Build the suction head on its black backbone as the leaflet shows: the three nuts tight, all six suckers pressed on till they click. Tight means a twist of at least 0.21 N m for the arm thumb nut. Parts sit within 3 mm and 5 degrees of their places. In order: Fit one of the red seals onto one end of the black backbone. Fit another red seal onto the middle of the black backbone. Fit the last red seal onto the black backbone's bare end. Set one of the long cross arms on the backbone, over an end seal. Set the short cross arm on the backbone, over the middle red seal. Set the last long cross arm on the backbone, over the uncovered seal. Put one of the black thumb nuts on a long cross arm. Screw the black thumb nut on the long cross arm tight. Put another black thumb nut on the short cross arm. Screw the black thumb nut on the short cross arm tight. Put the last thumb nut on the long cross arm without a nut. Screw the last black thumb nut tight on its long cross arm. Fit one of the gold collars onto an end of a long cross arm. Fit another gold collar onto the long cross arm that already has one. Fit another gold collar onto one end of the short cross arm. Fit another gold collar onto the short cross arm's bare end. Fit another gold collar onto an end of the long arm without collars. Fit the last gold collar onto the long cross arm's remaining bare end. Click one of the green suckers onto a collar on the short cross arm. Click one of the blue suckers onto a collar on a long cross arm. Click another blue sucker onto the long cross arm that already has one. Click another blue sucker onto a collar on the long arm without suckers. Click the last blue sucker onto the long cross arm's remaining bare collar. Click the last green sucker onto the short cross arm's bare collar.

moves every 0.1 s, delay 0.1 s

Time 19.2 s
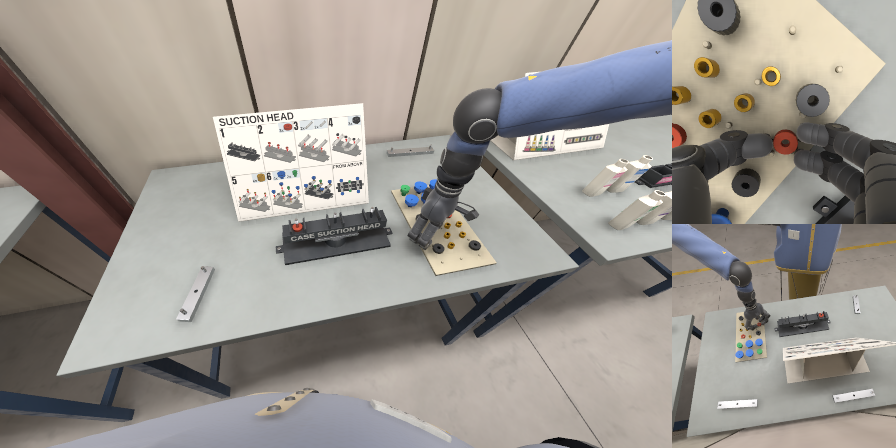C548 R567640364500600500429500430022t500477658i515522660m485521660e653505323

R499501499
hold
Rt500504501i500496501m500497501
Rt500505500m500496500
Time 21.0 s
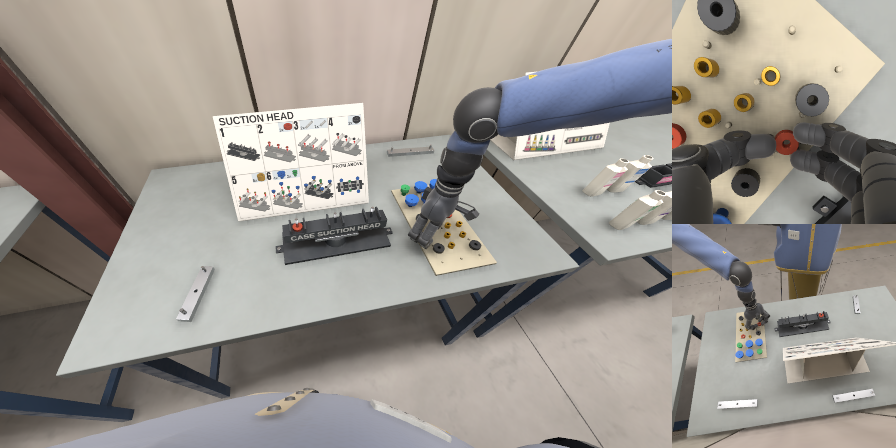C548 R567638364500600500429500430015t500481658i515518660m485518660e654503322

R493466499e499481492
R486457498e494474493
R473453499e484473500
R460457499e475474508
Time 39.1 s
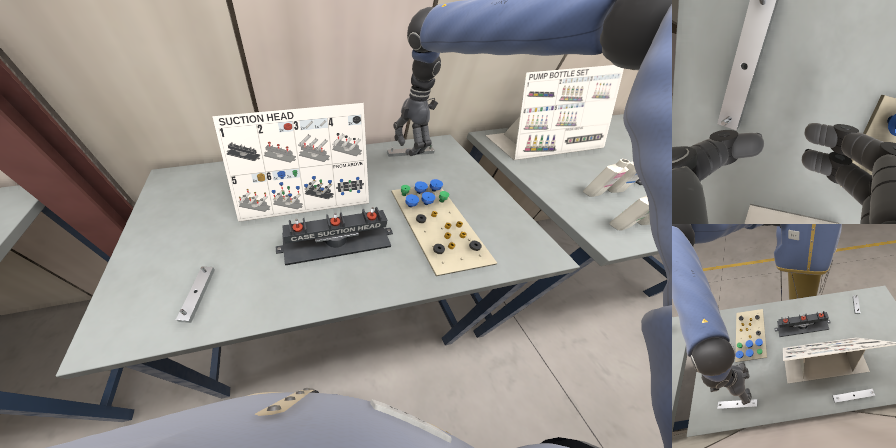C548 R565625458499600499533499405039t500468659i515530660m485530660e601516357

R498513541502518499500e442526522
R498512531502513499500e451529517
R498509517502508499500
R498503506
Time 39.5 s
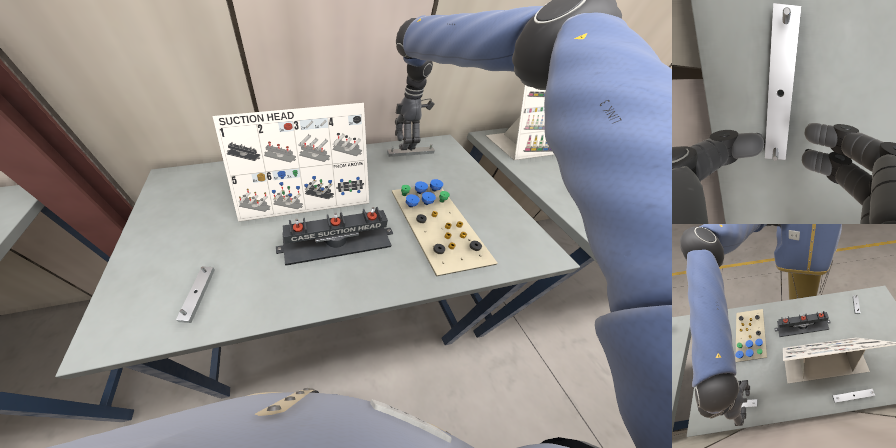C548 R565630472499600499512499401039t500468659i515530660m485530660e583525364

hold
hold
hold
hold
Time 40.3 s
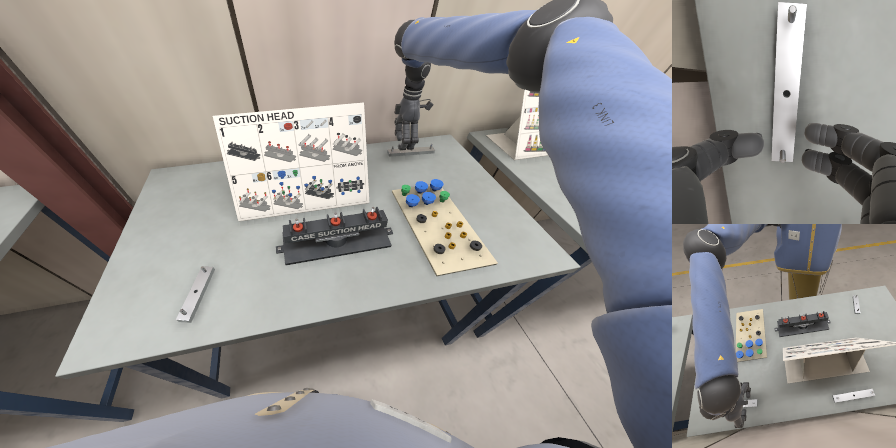C548 R565630472500600500512500401039t500468659i515530660m485530660e584525364

R498505498
R497511498
R498514497
R499512498
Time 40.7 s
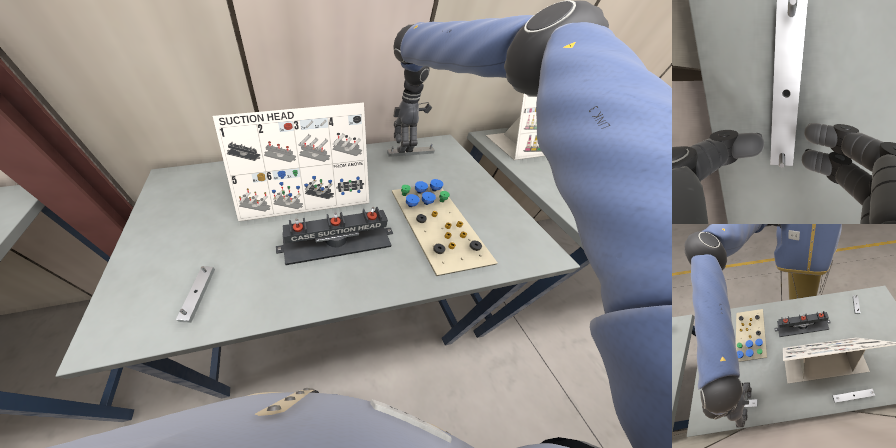C548 R564634472500600500512500401039t500468659i515530660m485530660e584527364

R500512498
R499512498
R499511498
R499508499
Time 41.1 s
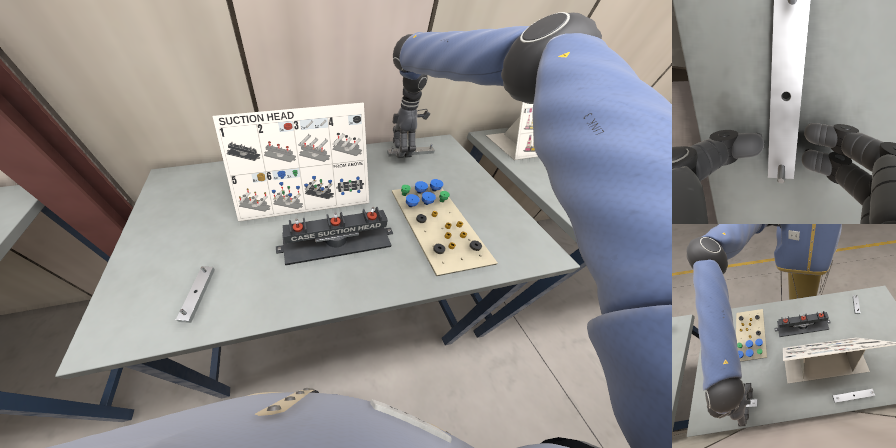C548 R564640472500600500512500401039t500468659i515530660m485530660e584530365

R499505499
R499503498
R499502498t500506500i500496500m500496500
Ri500495500m500495500
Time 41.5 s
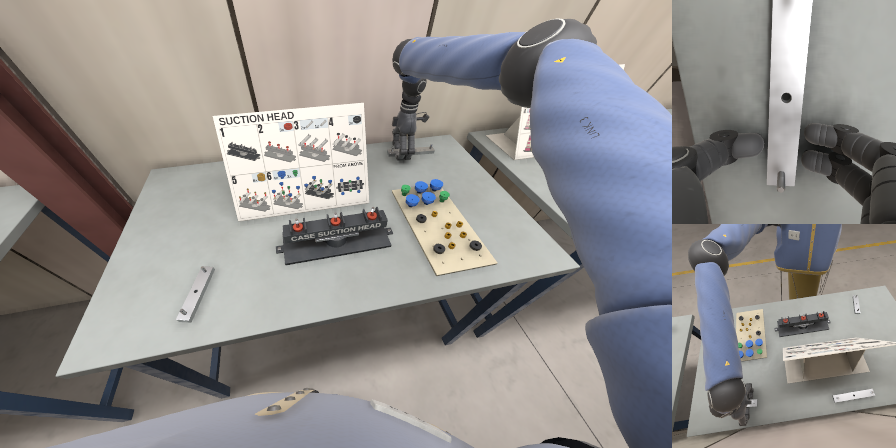C548 R565641472500600500512500401038t500469658i515529660m485529660e584532365

hold
Rt500503501i500496501m500496501
Rt500497501i500496501m500496501
Ri500496501m500496501
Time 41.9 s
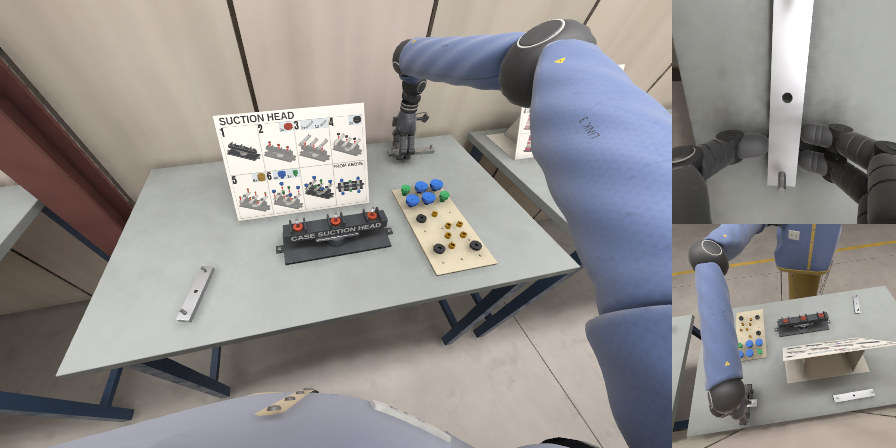C548 R565641473500600500512501401028t500473659i515524660m485524660e584531365

Rt500503498i500497499m500497499
Rt500511494i500493496m500493496
Rt500517492i500490495m500490495
Rt500515493i500490495
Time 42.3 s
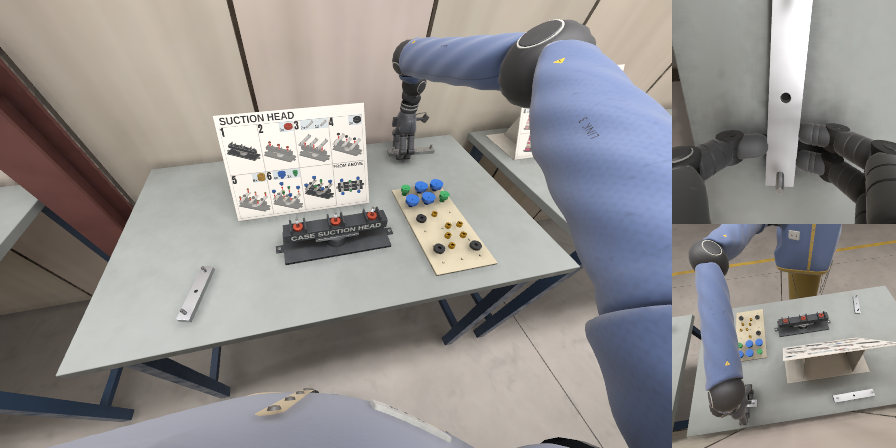C548 R565641472500600500512500401025t500475657i515522658m485522658e584532365

Rt500515494i500488496m500488496
Rt500515494
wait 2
R499496498
R499491498
R499484497500501500500
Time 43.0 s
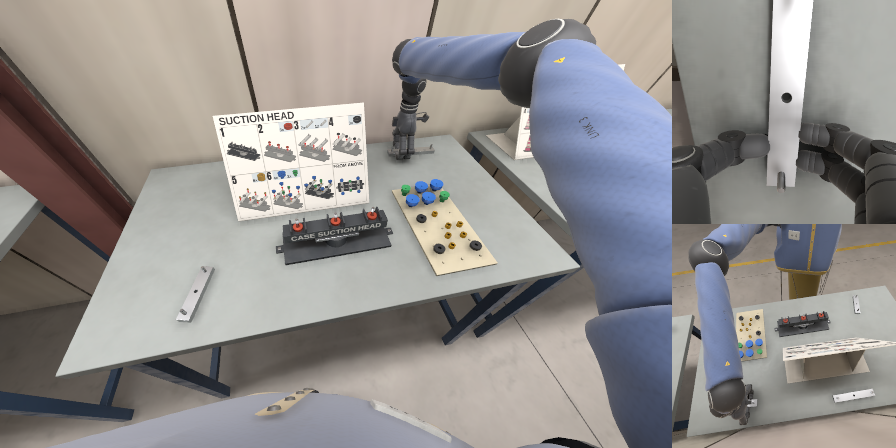C548 R564640472500600500512500401024t500476658i515522660m485522659e584531364

R499478492500503500500i500487494m500487494
R498475477500507499500
R497474462500512499500
R497475451500516500500e549473481
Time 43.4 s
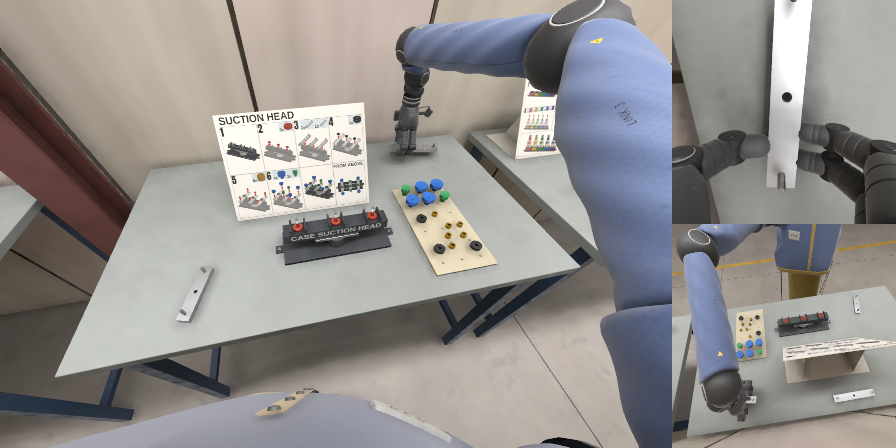C548 R564631464500600501502501400024t500476658i515522660m485522659e597522360

R496480446499519500500e544474479
R495484444499521500500e538475479
R493486444498522500500e533478479
R492485444498524500500e530482480
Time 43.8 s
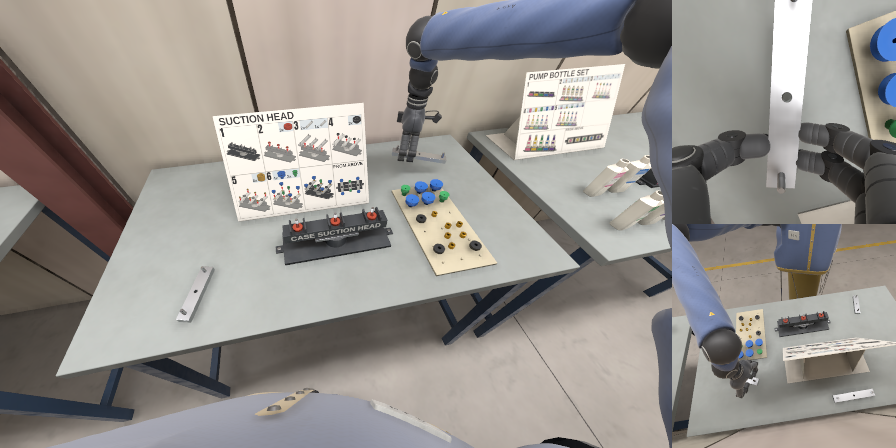C548 R562625441500600501473501404024t500476658i515522660m485522659e616510350

R488485445498525500500e522480482
R484486446498525500500e518483484
R479485448498525500500e512482486
R475485449498525499500i500486493e505482489
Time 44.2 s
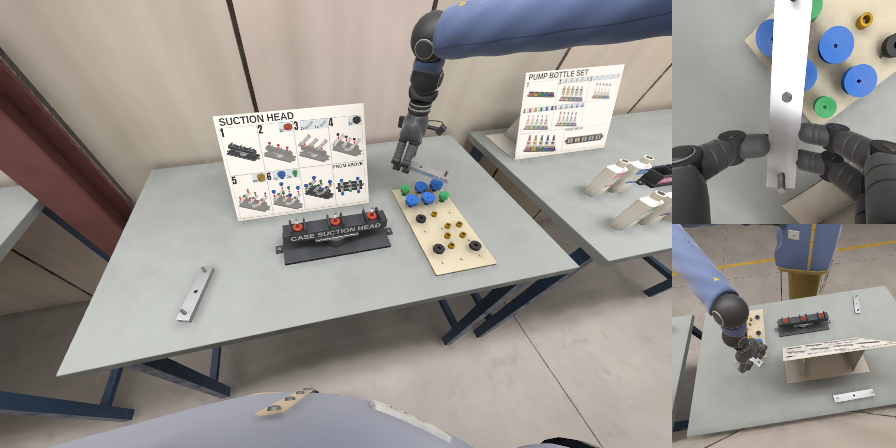C548 R556620419500600500440500420024t500476658i515522660m485522659e626501342

R471485452498525499500e501486493
R466485454498525500500e498491497
R464486456498524500500e490483498
R461486459498523499500e485482500
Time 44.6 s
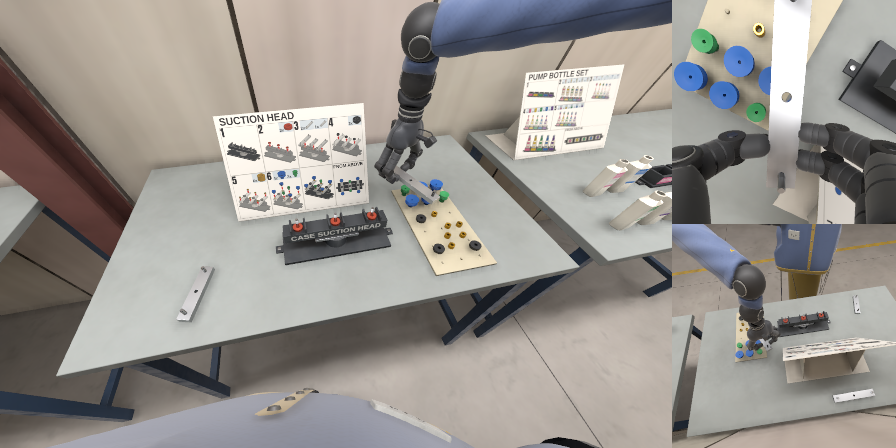C548 R544614400501600499416500446024t500476658i515522660m485522659e625494339

R459486460498522499500e484490504
R459488461498519500500e486497506
R461489463498517500500e486498507
R468494470498513500500e487501507
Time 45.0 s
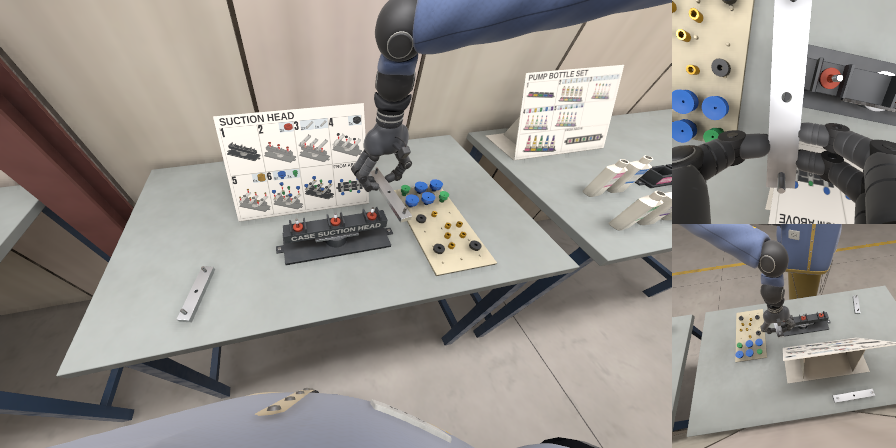C548 R528610384501600498404500472024t500476658i515522660m485522659e620490340

R477499478499508500500e490504507
R487501488499504500500e495504505
hold
hold
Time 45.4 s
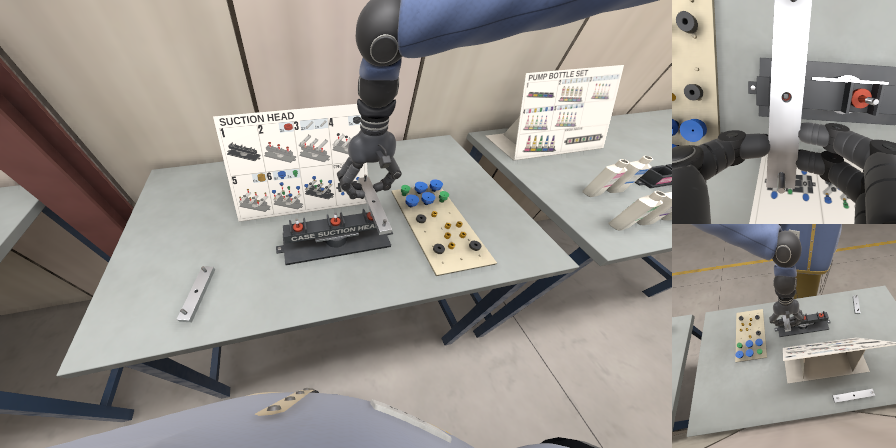C548 R522610378501600497402501479024t500476658i515522660m485522659e617490342

hold
R499498499499500500500
R499500499498500500500e497498500
R499501500497499499500e493494500
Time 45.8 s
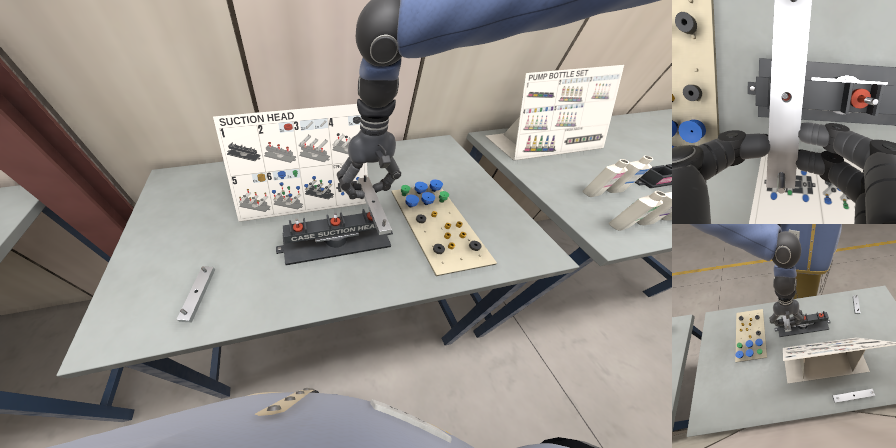C548 R522610378501600496402500479024t500476658i515522660m485522659e616490342

R499501500i500486492m500488495e492492499
R499501500e495492498
R500502499e499496499
R500503499e500501501
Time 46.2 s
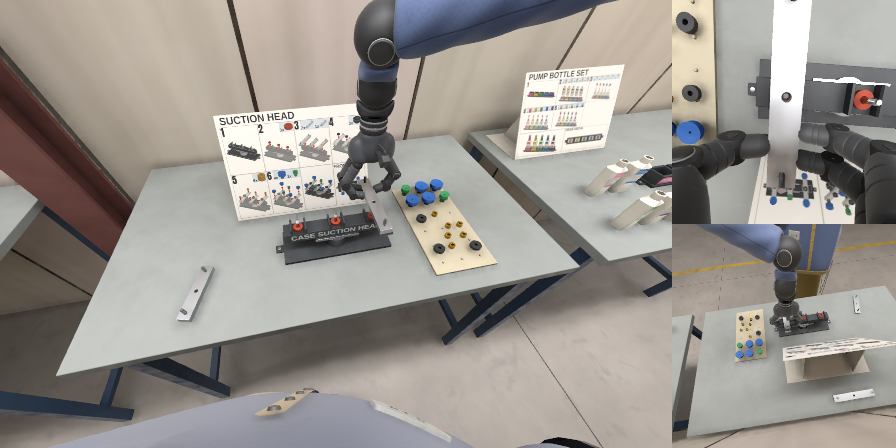C548 R522611378502600494402500478024t500476658i515522660m485522659e614486341

R499504499
R499504499
R499503499
R499503499
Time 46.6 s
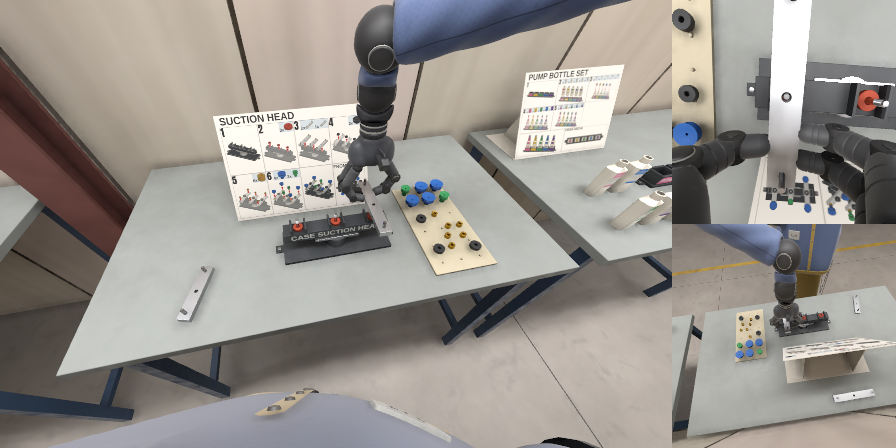C548 R522614378502600494402500478024t500476658i515522660m485522659e613487342

R499504499
R499504499
R499504499
R499503499
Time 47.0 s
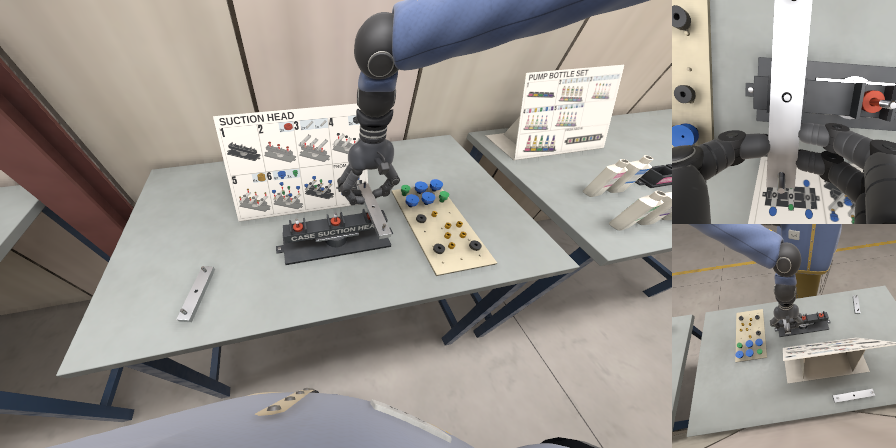C548 R523616378502600494402500478024t500476658i515522660m485522659e613489343

R499503499
R499503499
R498503499
R498503499
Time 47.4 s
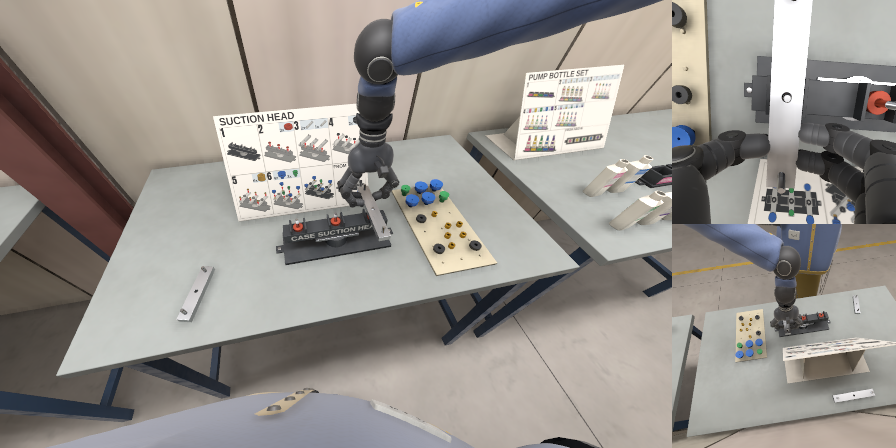C548 R522618378502600494402500478024t500476658i515522660m485522659e613490344

R499504499
R499504499
hold
hold
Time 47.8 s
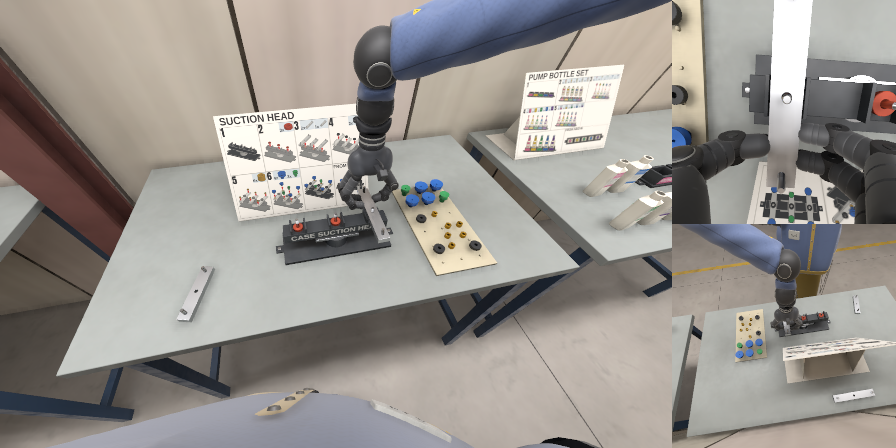C548 R522620378502600494402500478024t500476658i515522660m485522659e613492344

hold
R499499499t500507497i500492496m500494498
Rt500501500i500499500m500499500
Rt500499500i500501500m500501500
Rt500498500i500503500m500503500
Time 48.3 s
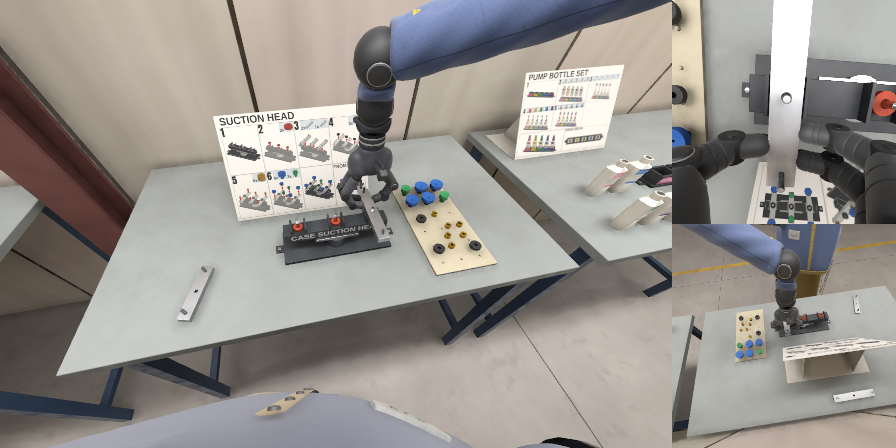C548 R522620378502600494402500478026t500474658i515523660m485522660e613492344

Rt500497500i500504500m500504500
Rt500495501i500506500m500506500
Rt500495500
Rt500498500
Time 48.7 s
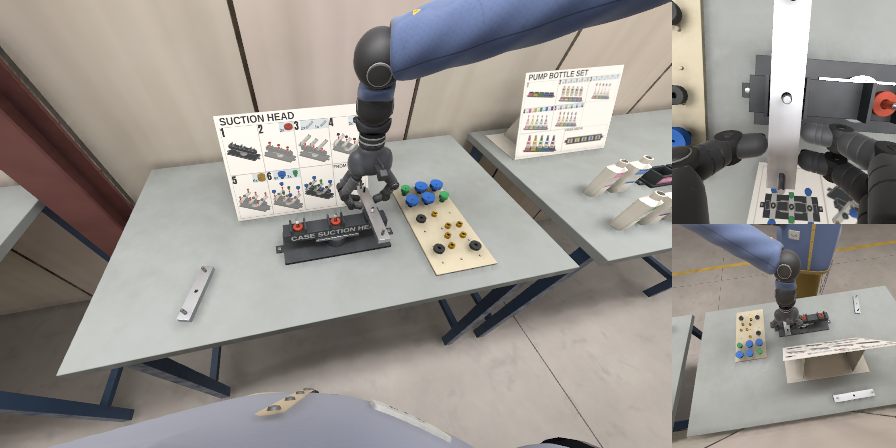C548 R522620378502600494402500478035t500470659i515527660m485527660e613492344

hold
hold
R499492499
R499478499501500500500
R499462499503500501500e506477485
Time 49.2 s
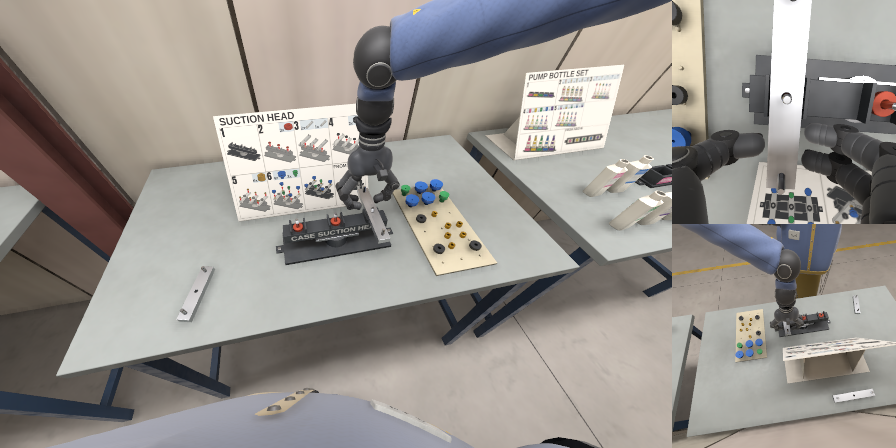C548 R522618378502600494402500478038t500469658i515530660m485529660e614490343

R499448499504500501500e507469479
R499445499504500501500e507470478
R499454499e505478482
R499469500501500500500
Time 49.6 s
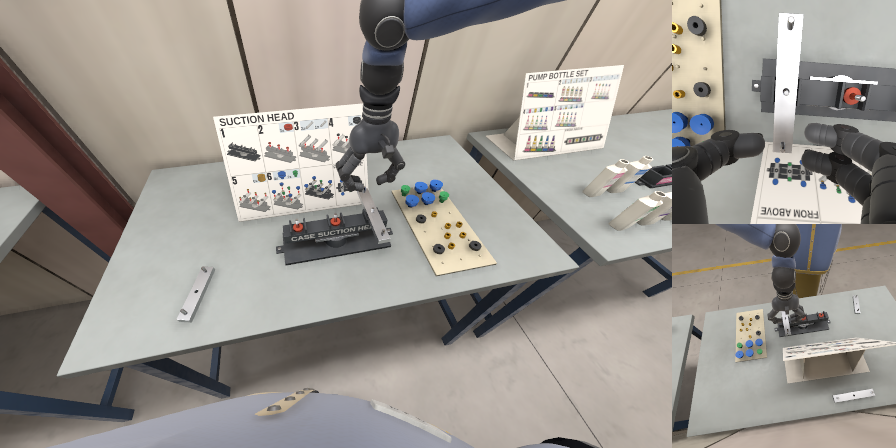C548 R522598378500600500402500478038t500469658i515530660m485530660e617477334

R499486500
hold
hold
hold
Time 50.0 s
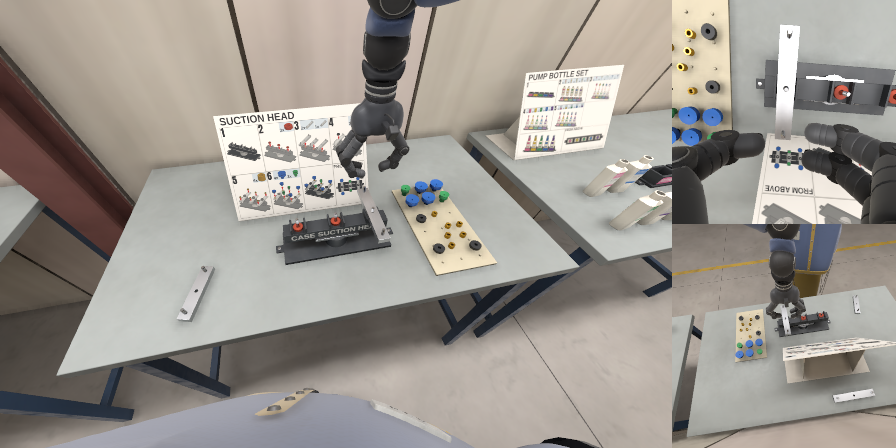C548 R523593378500600500402500478038t500469658i515530660m485530660e617475333

hold
hold
R499498499
hold
R499498499
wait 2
B500501501
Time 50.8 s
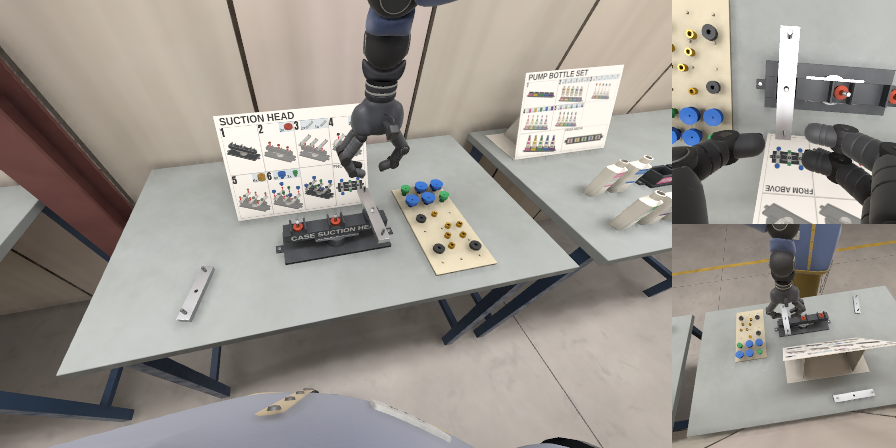C548 R523592378500600500402500478038t500469658i515530660m485530660e617475333

B499509505
B496523514
B493538522
B491548529
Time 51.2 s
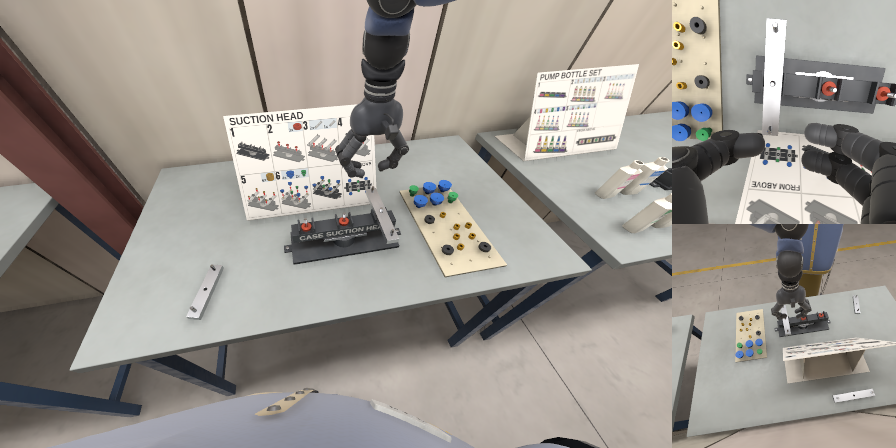C548 R521592378499600500402499478038t500469658i515530660m485530660e614475333

B490553532
B491551531
B492544526
B495530518
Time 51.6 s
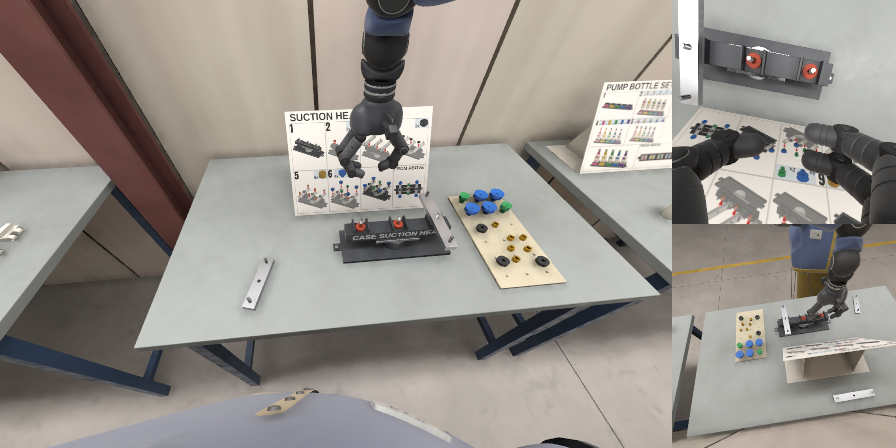C548 R523592378501600500402501478038t500469658i515530660m485530660e618475332

B498514509
hold
hold
hold
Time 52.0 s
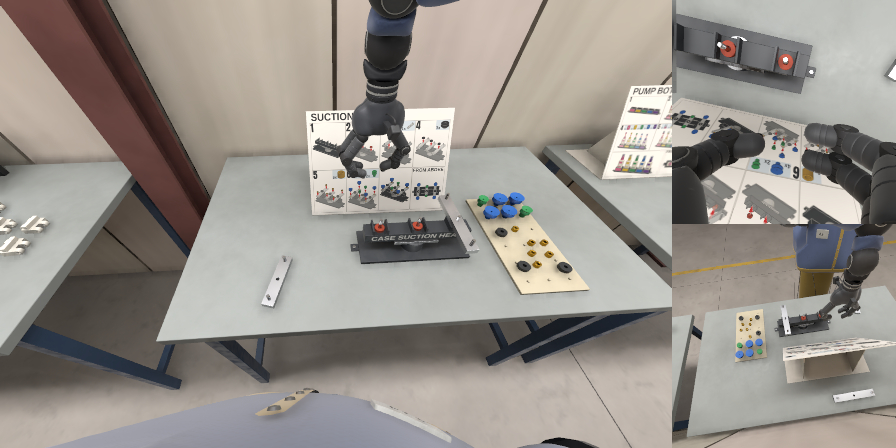C548 R523592378500600500402500478038t500469658i515530660m485530660e617475332

hold
hold
hold
hold
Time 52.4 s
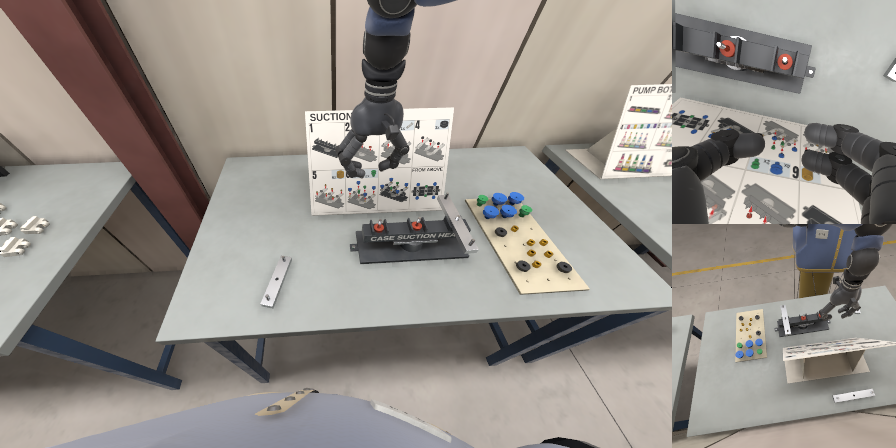C548 R523592378500600500402500478038t500469658i515530660m485530660e617475333

hold
hold
hold
R487506492500502500500t500499500
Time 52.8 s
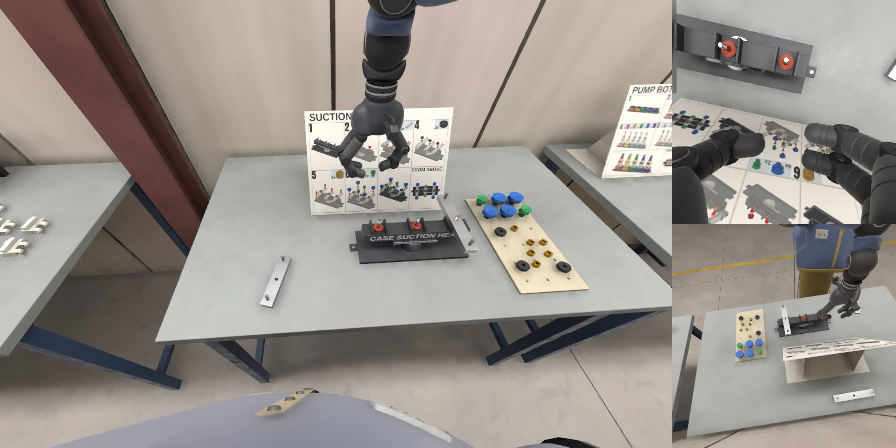C548 R523592378500600500402500478038t500469658i515530660m485530660e617475333

R474513483500504500500
R462521476500506500500
R456524473500508500500e471513522
R453526470500509500500e466514523
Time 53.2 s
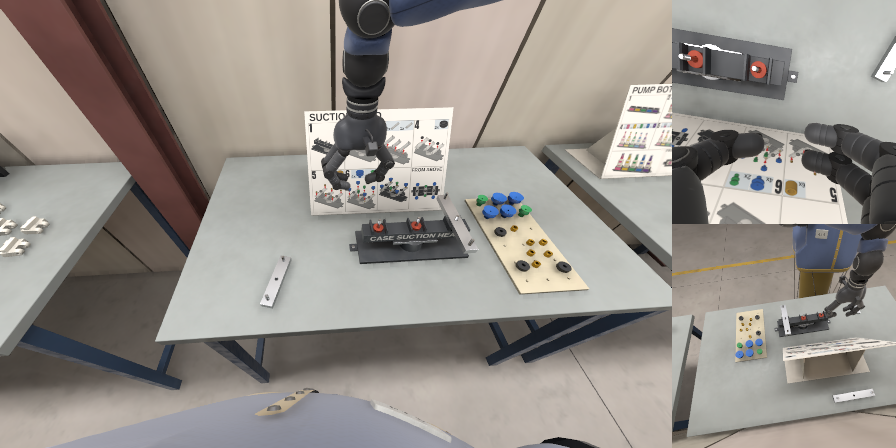C548 R509600370500600500401500487039t500468658i515530660m485530660e607479340

R453526469500510500500e464517524
R453526469500511501500e462519524
R453526470500511501500
R453527470500511501500
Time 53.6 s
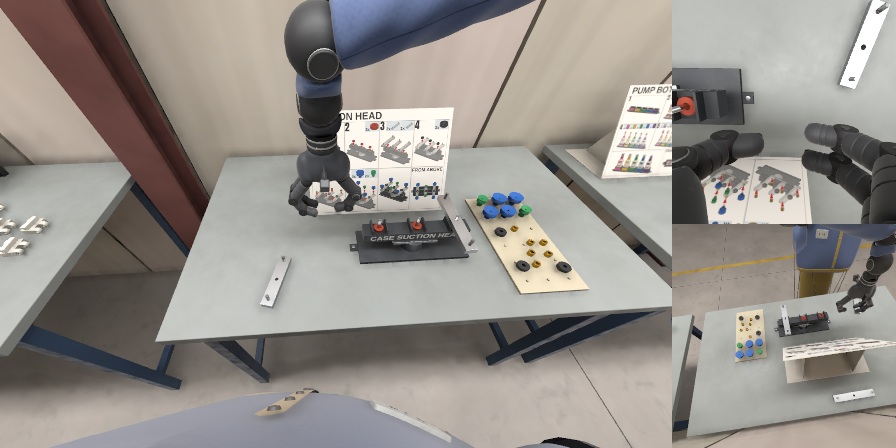C548 R490612357501600500400501502039t500468658i515530660m485530660e590486349

R454528470500511501500
R455528471500510501500e454522517
R458528473501508501500e454521514
R467525478501506500500
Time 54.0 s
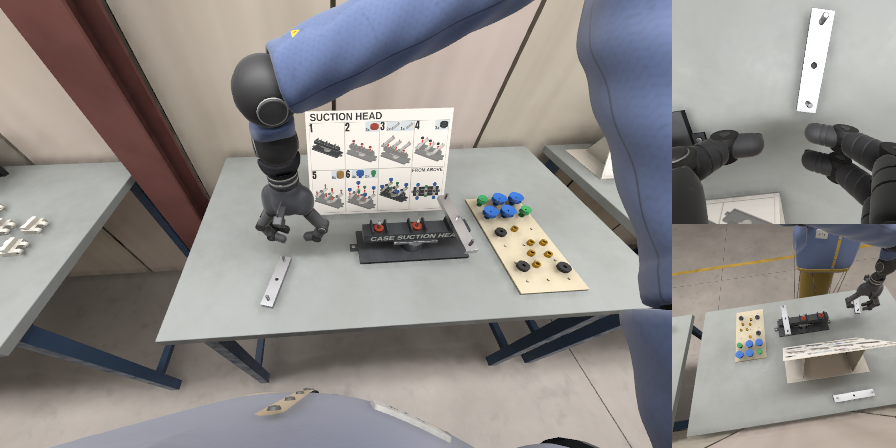C548 R472624345500600500401500517039t500468658i515530660m485530660e569494357

R477521485500504500500
R488512492
hold
R500499499500500501500
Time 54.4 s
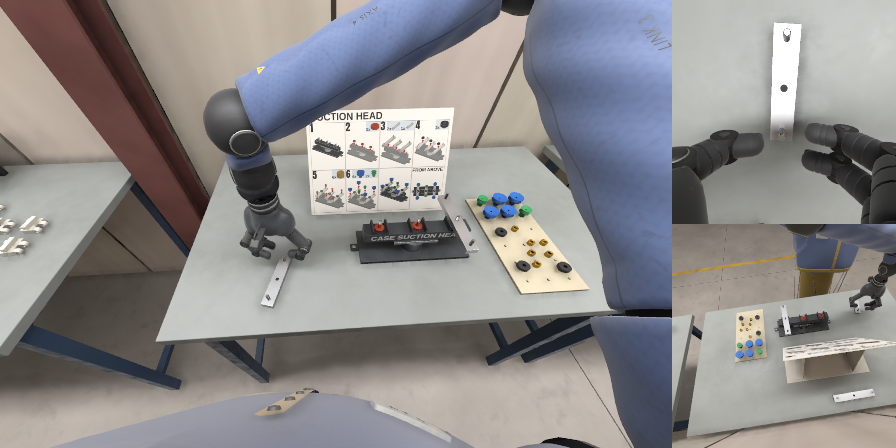C548 R466630341501600500402501521039t500468658i515530660m485530660e562499359

hold
R499500499
R499503497
R500508495
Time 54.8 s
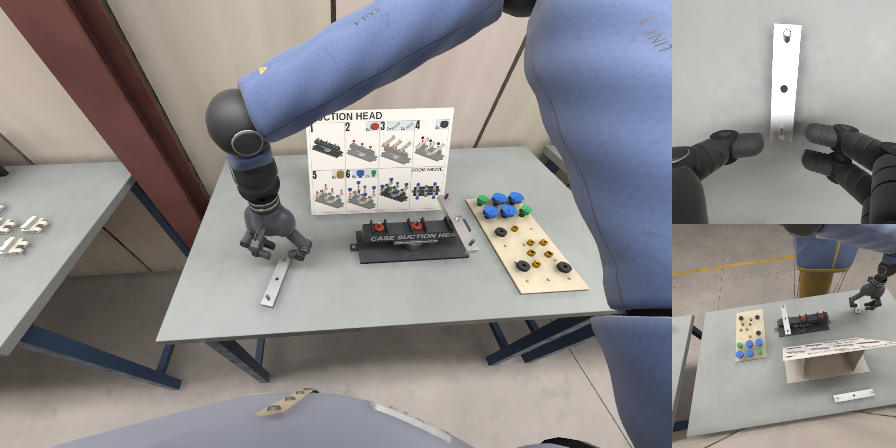C548 R466631341500600500402500521039t500468658i515530660m485530660e562500359

R500512496
R499515497
R499516499
R499515499
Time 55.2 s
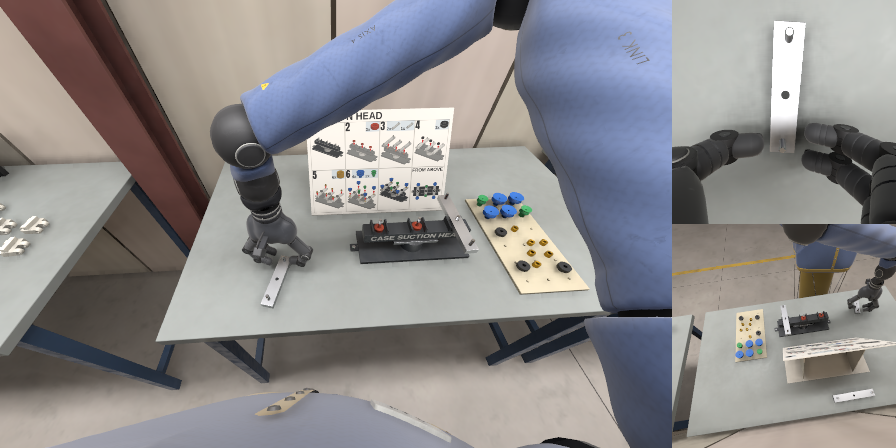C548 R466637340500600500402500521039t500468658i515530660m485530660e561505361

R499513499
R499509499
R499506500e500503501
R500504499
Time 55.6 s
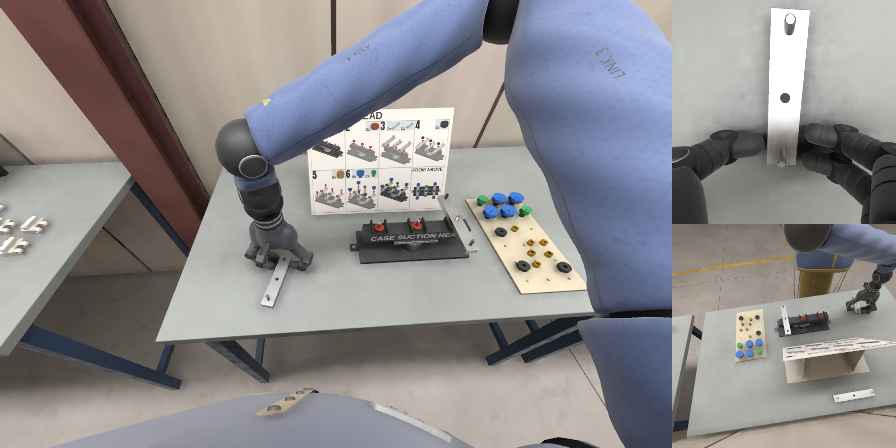C548 R466641340500600500402500521039t500468658i515529660m485529660e560508362

hold
Ri500501501m500501501
Rt500504500i500497501m500497501
Rt500505501i500496501m500496501
hold
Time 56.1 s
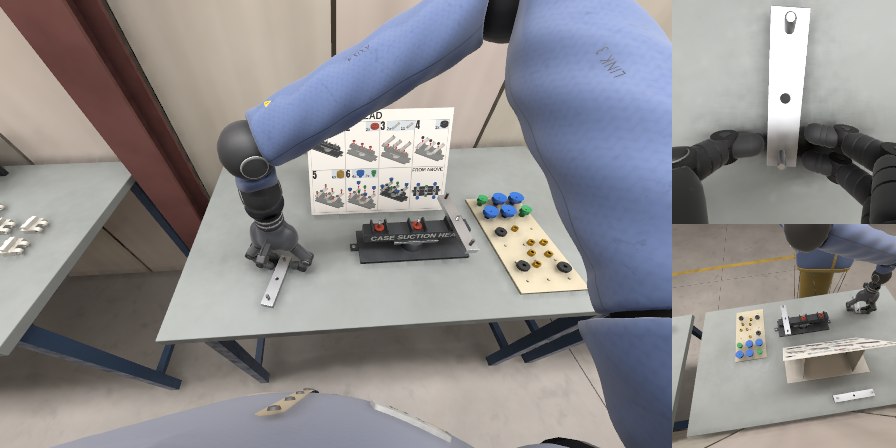C548 R466642340500600500402500521036t500470658i515529659m485529659e560508362

Rt500503501i500496501m500496501
Rt500502500i500496500m500495500
Rt500502500i500495500
Rt500498500i500495500m500501500
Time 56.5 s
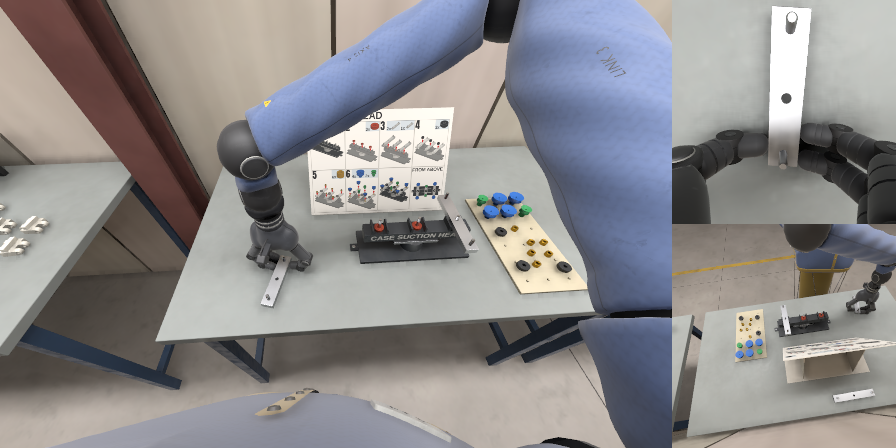C548 R466641340500600500402500521028t500474659i515524660m485524660e560507362

Rt500504498i500497499m500496499
Rt500510495i500492497m500492497
Rt500516492i500489495m500487495
hold
Rt500515493i500487495m500487495
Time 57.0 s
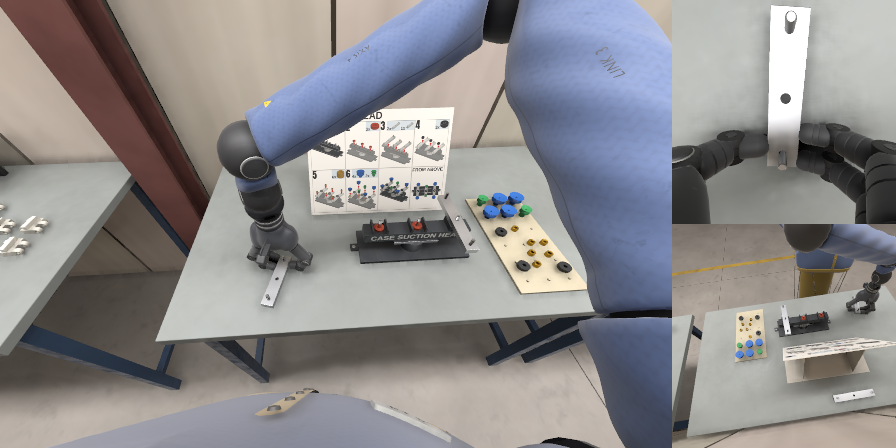C548 R466642340500600500402500521024t500475657i515522659m485522659e560508362

hold
hold
R499496499m500487495
R499491499
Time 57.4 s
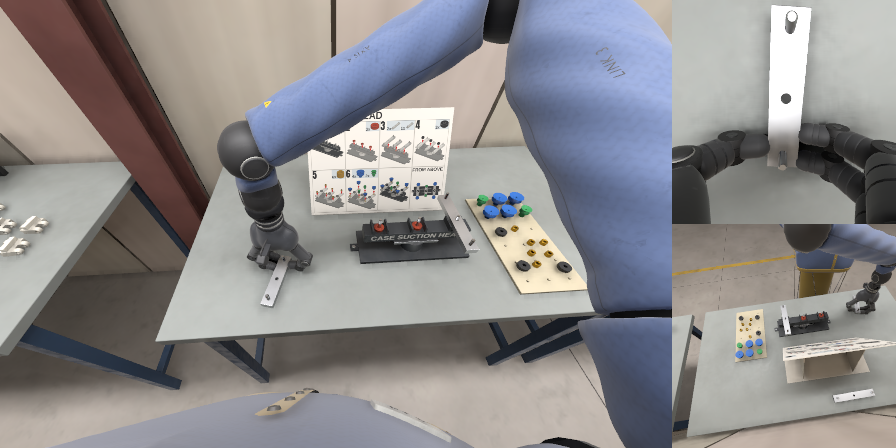C548 R466642340500600500402500521024t500475657i515522659m485522659e560507362

R500483499
R501474500
R507463502500498500500e518475491
R515454504500497500500e527469487
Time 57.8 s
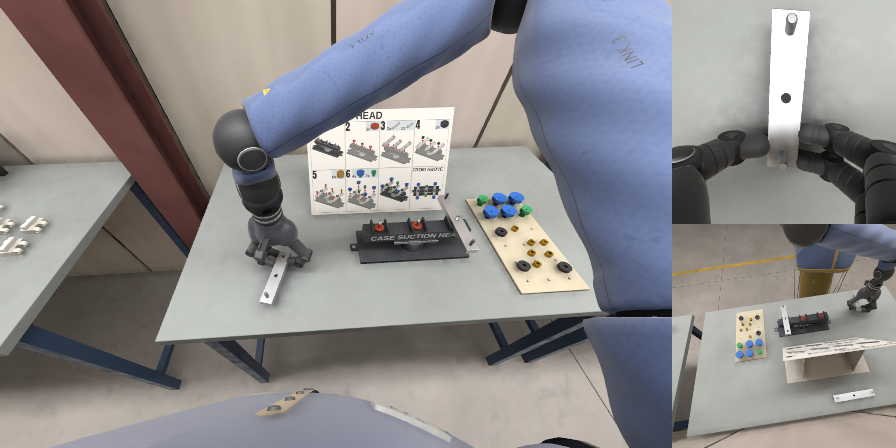C548 R467634340500600500402500520024t500475658i515522660m485522659e564500359

R527454509499497500500e539468484
R538460513499496499500
R546469516499495499500
R550477516499495500500
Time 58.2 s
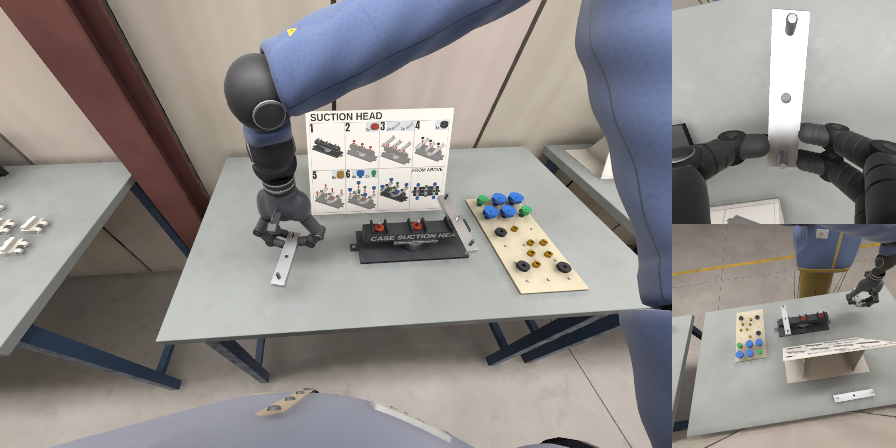C548 R480616345500600500401500515024t500475658i515522660m485522659e582489353

R553483518498496500500e558490480
R554488518499495499500e554493480
R553490518499495499500e551496479
R554491518499495499500
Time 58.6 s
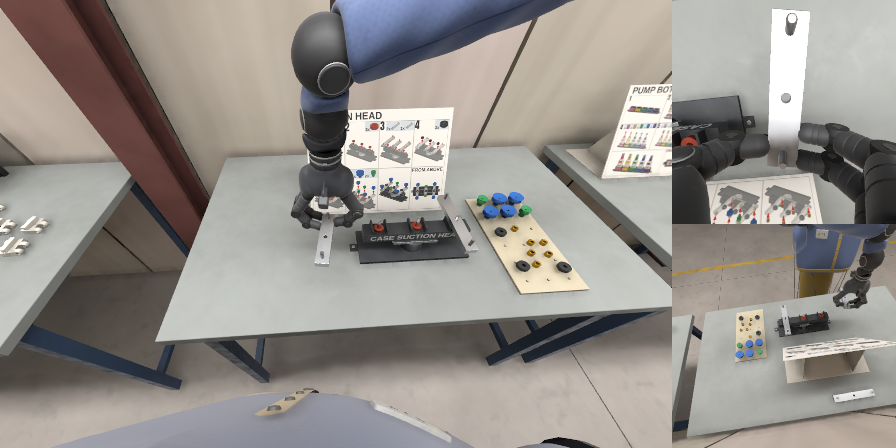C548 R502610352499600499400499507024t500475658i515522660m485522659e606486344

R554491518499495499500
R555492518499495499500e546500476
R554492518499496499500e542499475
R554493518500496499500e540501474
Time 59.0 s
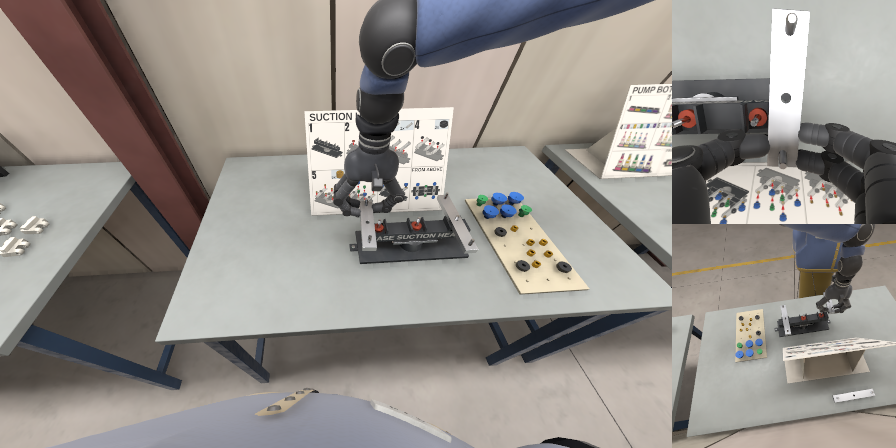C548 R525607361499600498400499500024t500475658i515522660m485522659e626485334

R553496517500496499500t500515493i500487493e538505475
R551499516500496499500e534507478
R540505513e524508485
R526510509500499499500
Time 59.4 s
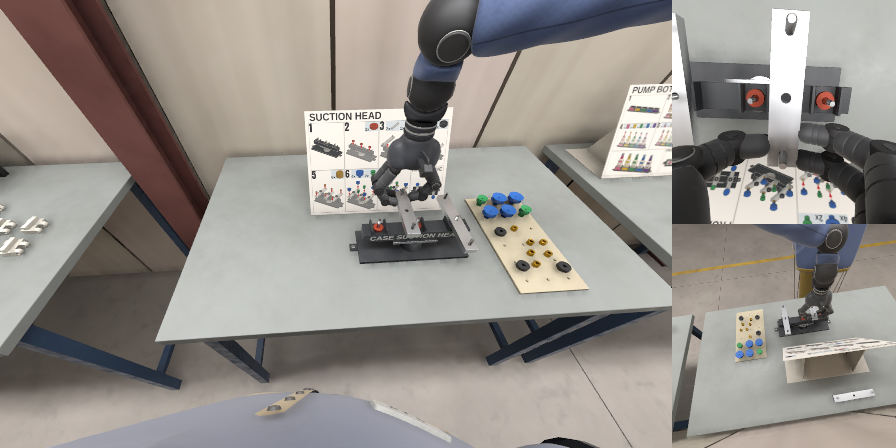C548 R547607368499600497400499494024t500475658i515522660m485522659e641488324

R511509504
R502502501
hold
R498498498500500499500
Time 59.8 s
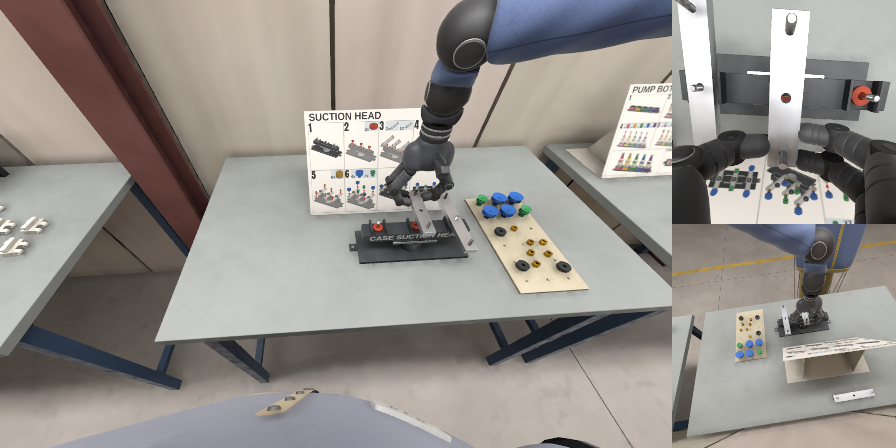C548 R552610370500600497400499494024t500475658i515522660m485522659e642489324

hold
R499499499
R500500499
R499501498499499500500
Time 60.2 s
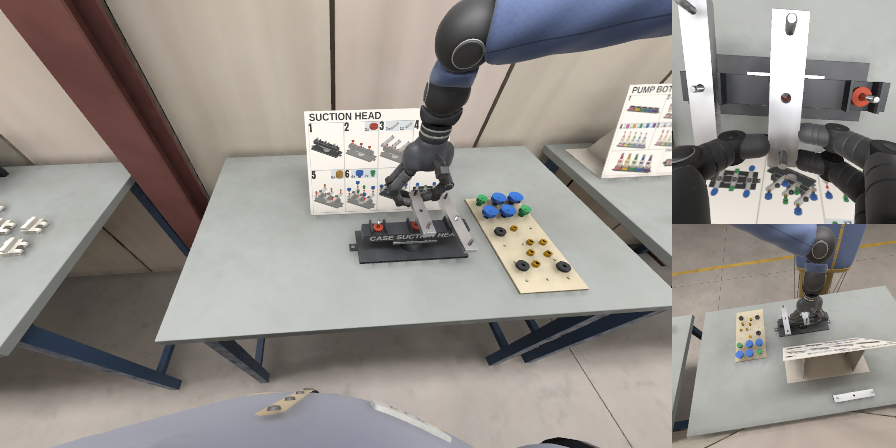C548 R552610370500600497400500494024t500475658i515522660m485522659e642489324

R499502498
R499503499500500500500
R499503499
R499503499
